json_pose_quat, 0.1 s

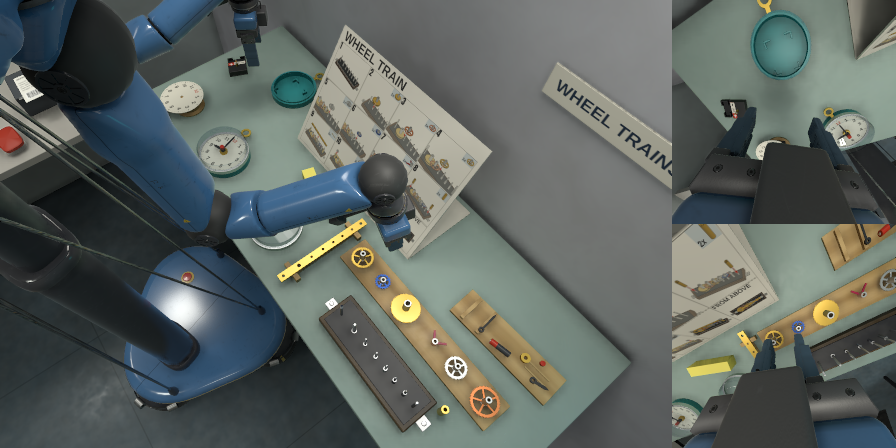R 314 -514 174, 14 -9 -99, -57 -82 0, 30. L 552 59 173, 0 0 -100, -78 -62 0, 76. Base. Camera -58 -665 955, 37 29 -88, 60 -80 -1
{"right": {"position": [0.314, -0.514, 0.174], "rotation": [0.025, 0.951, -0.297, 0.080], "gripper": 0.030}, "left": {"position": [0.552, 0.059, 0.173], "rotation": [0.001, 0.900, -0.435, -0.001], "gripper": 0.076}, "base": [0.000, 0.000, 0.000]}

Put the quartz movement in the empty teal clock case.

{"right": {"position": [0.312, -0.513, 0.174], "rotation": [0.025, 0.951, -0.297, 0.081]}, "left": {"position": [0.550, 0.060, 0.174], "rotation": [0.001, 0.900, -0.435, 0.000]}, "base": [0.010, -0.005, -0.004]}
